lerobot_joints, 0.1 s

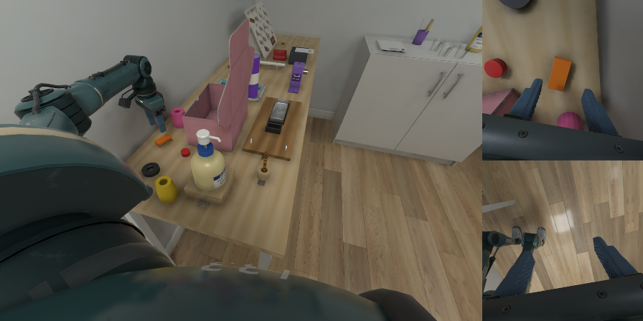R joints 99 74 -90 115 -84 97 25, 388 -341 228, -1 0 -100, 28 -96 0, 84. L joints 55 69 -51 48 77 -86 -31, 422 657 83, -1 0 -100, 10 100 0, 56. Torso joints 385. Base. Head 35 46. Camera 95 47 535, 57 40 -72, 58 -81 0
{"right_j1.pos": 99.2, "right_j2.pos": 74.1, "right_j3.pos": -89.9, "right_j4.pos": 115.0, "right_j5.pos": -83.6, "right_j6.pos": 97.4, "right_j7.pos": 25.2, "right_grip.pos": 76, "left_j1.pos": 54.6, "left_j2.pos": 68.8, "left_j3.pos": -51.1, "left_j4.pos": 47.7, "left_j5.pos": 77.1, "left_j6.pos": -86.0, "left_j7.pos": -30.5, "left_grip.pos": 51, "t1.pos": 385.4, "forward.pos": 0.0, "left.pos": 0.0, "turn_left.pos": 0.0, "pan.pos": 35.5, "tilt.pos": 45.8}

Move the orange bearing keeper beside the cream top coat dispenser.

{"right_j1.pos": 99.1, "right_j2.pos": 74.1, "right_j3.pos": -89.9, "right_j4.pos": 114.9, "right_j5.pos": -83.6, "right_j6.pos": 97.5, "right_j7.pos": 25.2, "right_grip.pos": 76, "left_j1.pos": 54.2, "left_j2.pos": 69.0, "left_j3.pos": -51.0, "left_j4.pos": 48.3, "left_j5.pos": 77.2, "left_j6.pos": -85.8, "left_j7.pos": -30.3, "left_grip.pos": 51, "t1.pos": 385.4, "forward.pos": 0.0, "left.pos": -0.2, "turn_left.pos": 0.0, "pan.pos": 35.3, "tilt.pos": 45.8}
